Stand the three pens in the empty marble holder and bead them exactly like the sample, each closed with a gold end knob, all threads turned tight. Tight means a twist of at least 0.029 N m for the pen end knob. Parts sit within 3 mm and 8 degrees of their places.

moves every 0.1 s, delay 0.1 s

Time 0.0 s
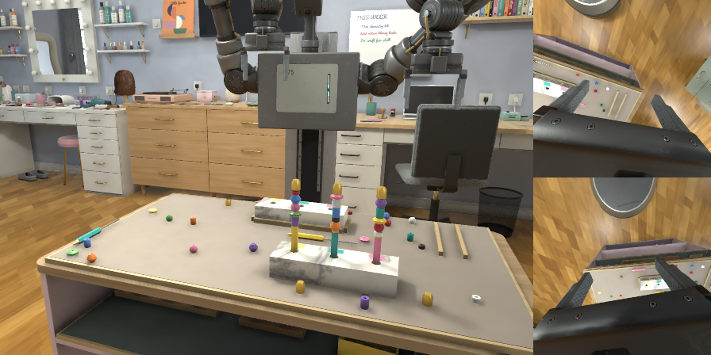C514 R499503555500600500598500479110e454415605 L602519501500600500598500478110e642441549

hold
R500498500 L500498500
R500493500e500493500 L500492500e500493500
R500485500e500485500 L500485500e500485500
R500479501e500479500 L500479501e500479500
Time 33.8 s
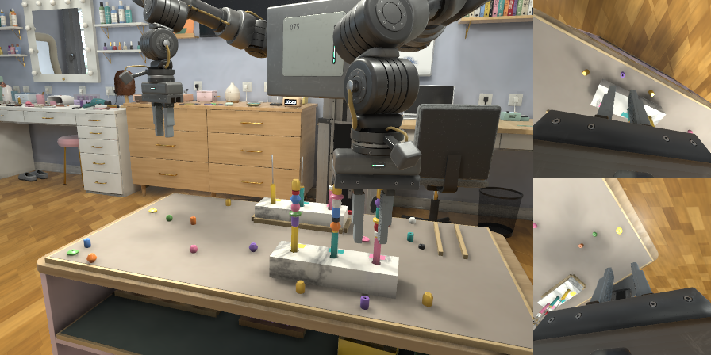C514 R435536500500600500426500567032e420442554 L536558384500600500401500510024e576465424

L496541501e487528502
L496528501e490520503
L499515501
L500504500
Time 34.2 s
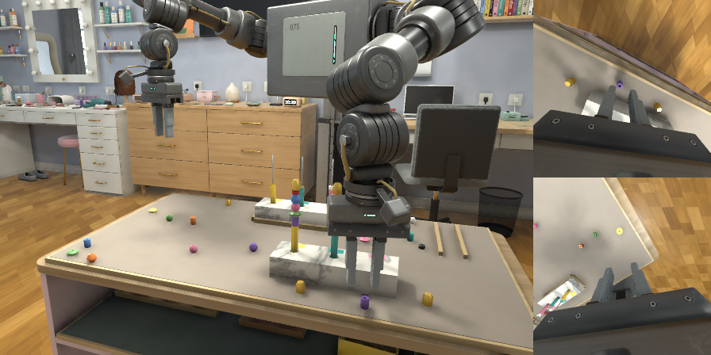C514 R435536500500600500426500567032e420442554 L534575384500600500401500510024e571477425

hold
hold
L503501499
L505504498
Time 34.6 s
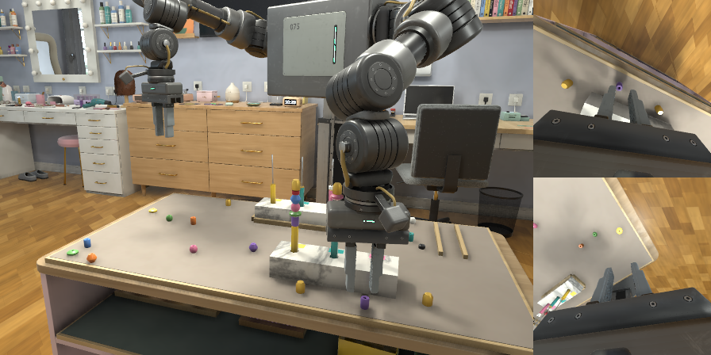C514 R435536500500600500426500567032e420442554 L534576384500600500401500510024e570477426

L505510499
L502515500
L500514500
L499509500
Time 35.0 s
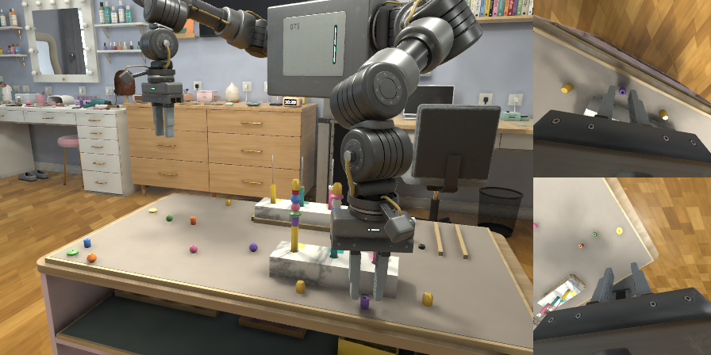C514 R435536500500600500426500567032e420442554 L536580384500600500401500510024e570480426

L500505501
L500502501500500500486
hold
L500500500
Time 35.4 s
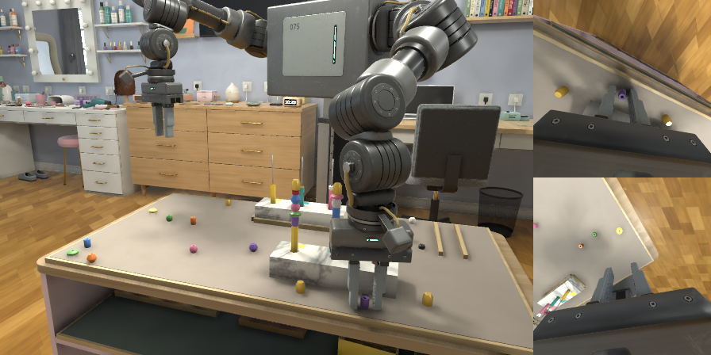C514 R435536500500600500426500567032e420442554 L536583384500600500401500510022e569482426

hold
hold
L500500500500500500497
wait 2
L498488501
L494474502
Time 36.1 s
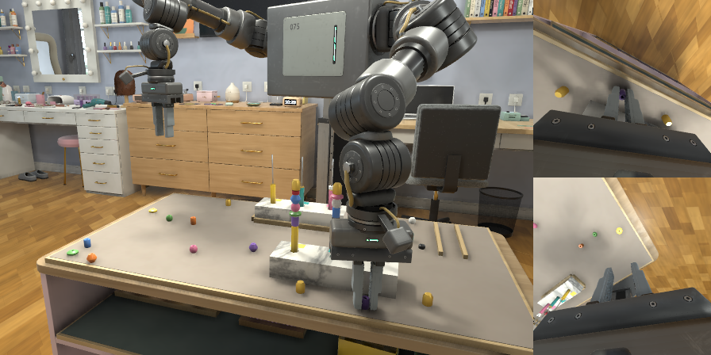C514 R435536500500600500426500567032e420442554 L536583384500600500401500510012e569483427

L481463506
L469458512
L459458515
L455462516
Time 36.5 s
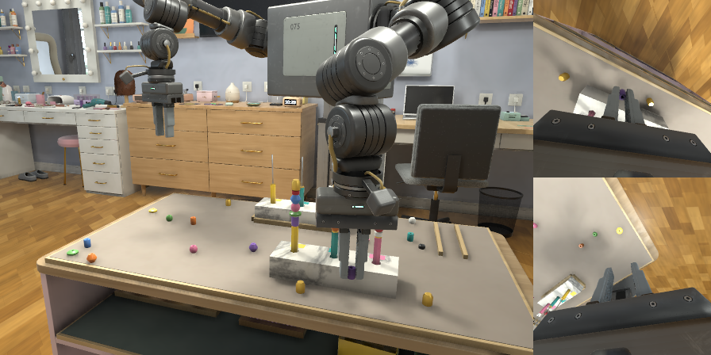C514 R435536500500600500426500567032e420442554 L528569386500600500401500510012e568473426

L453465516
L453466517
L455466521
L457467526
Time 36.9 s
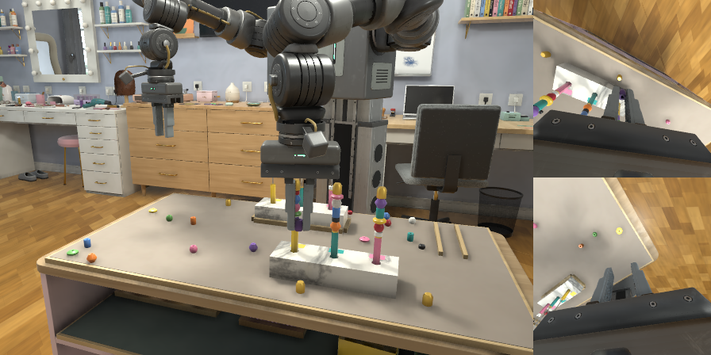C514 R435536500500600500426500567032e420442554 L508554393500600500401500510012e554465431

L464471536
L474477545e498475505
L488484552e509472500
L500491558e515476497
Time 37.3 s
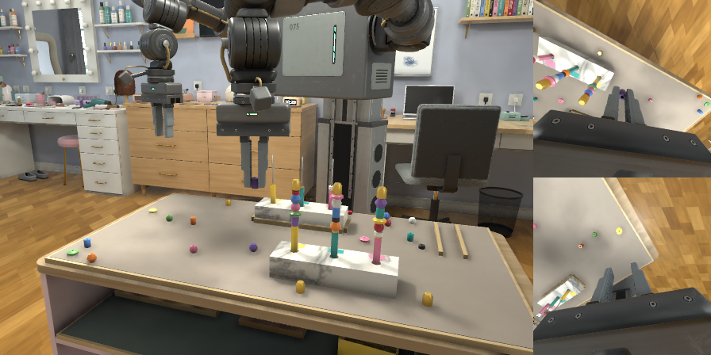C514 R435536500500600500426500567032e420442554 L493541408500600500401500510012e546456436

L507497560e518487494
L511500561e515494494
L512501560e508490499
L512501560e501488503
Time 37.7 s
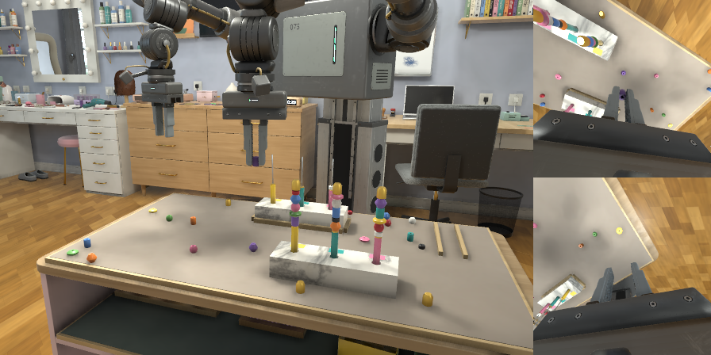C514 R435536500500600500426500567032e420442554 L494539433500600499401500510012e552449434

L512501561e495494504
L512501560e490499505
L513502560e486499507
L512502559e481499510
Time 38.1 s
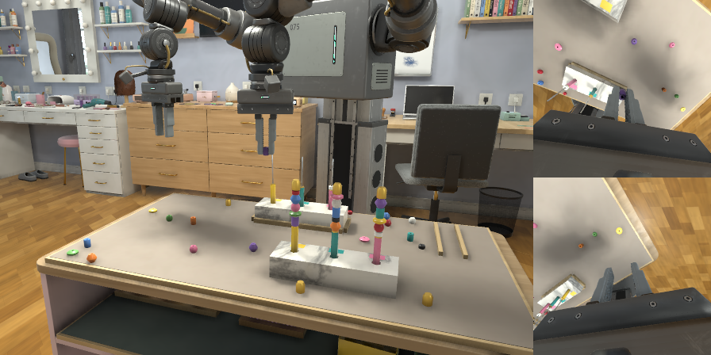C514 R435536500500600500426500567032e420442554 L499539459500600499401500510012e550446436

L510501547
L507500535
L504501518
L502501506
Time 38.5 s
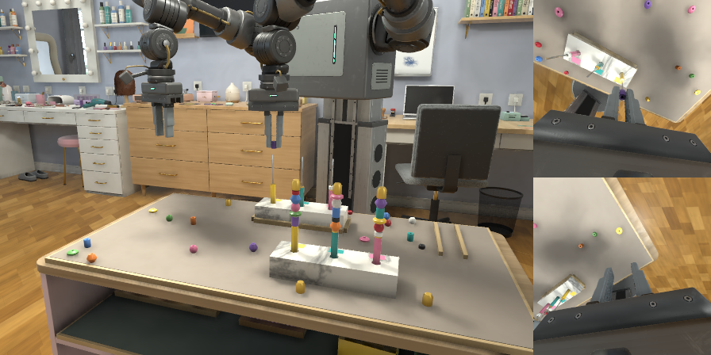C514 R435536500500600500426500567032e420442554 L504539479500600499401500510012e542445440

hold
L500500500
hold
L497505502
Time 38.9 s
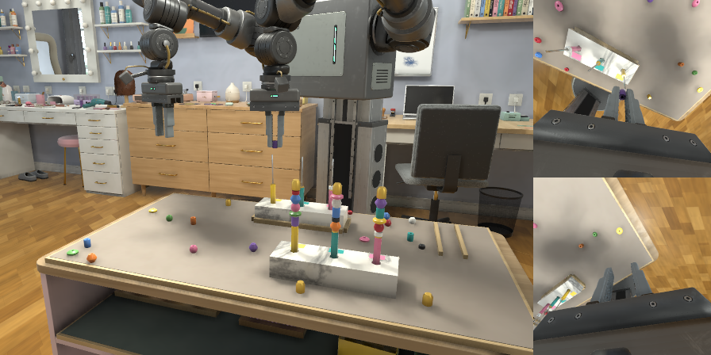C514 R435536500500600500426500567032e420442554 L504539481500600500401500510012e542446440

L495510503
L497510502
L499509501
L500511500
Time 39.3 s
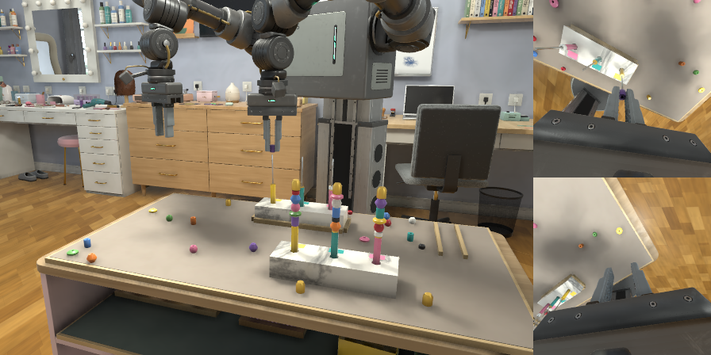C514 R435536500500600500426500567032e420442554 L503542482500600500401500510012e540448441

L501515499
L501520498
L501523498
L501524498
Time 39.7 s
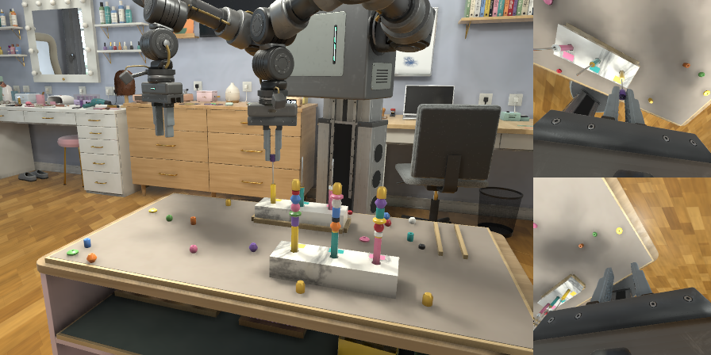C514 R435536500500600500426500567032e420442554 L503549481500600500401500510012e539454440

L501524499
L501520499e497514501
L501514499e498509501
L501507499e500503499
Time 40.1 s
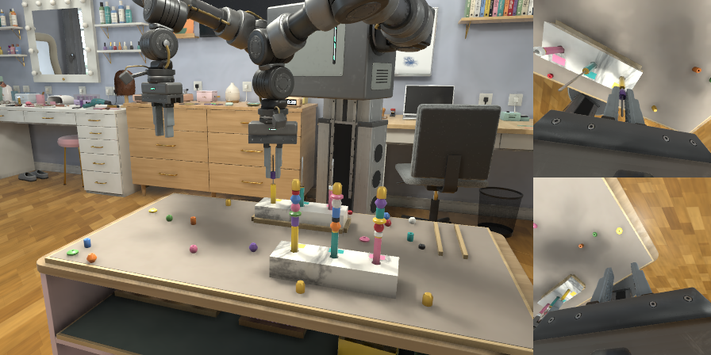C514 R435536500500600500426500567032e420442554 L503559481500600500401500510012e538461440

L500503500500500501513e500502500
hold
L501500500500500500500
L500499500
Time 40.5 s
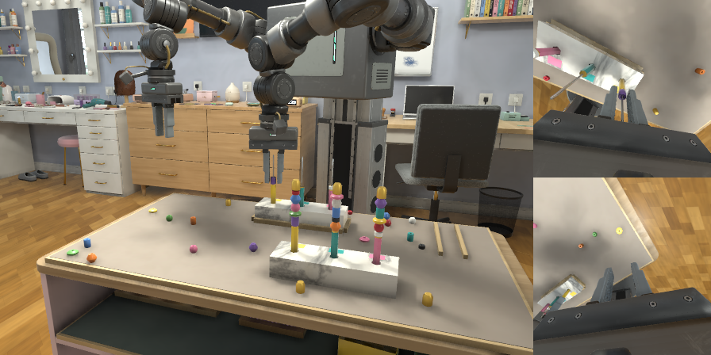C514 R435536500500600500426500567032e420442554 L503561481500600500401500510025e537463440

hold
hold
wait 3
R490504503 L500491500
R477509506499501501500 L500481500500500500503
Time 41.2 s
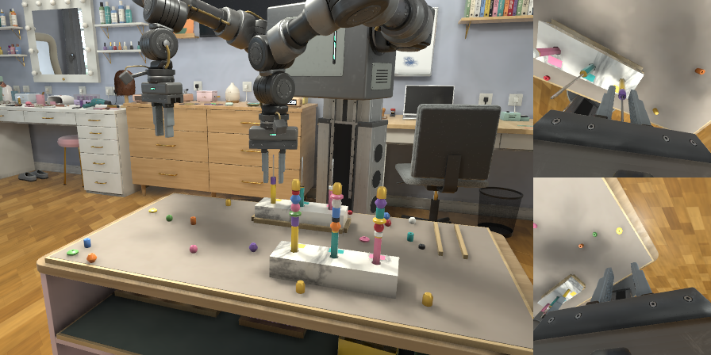C514 R435536500500600500426500567032e420442554 L503561481500600500401500510025e537462440

R463515510498503502500 L500469500
R453519513497504503500 L501462500500503500500
R448521514496505503500 L503460498500513500500
R447521513496506504500 L506464497500523499500
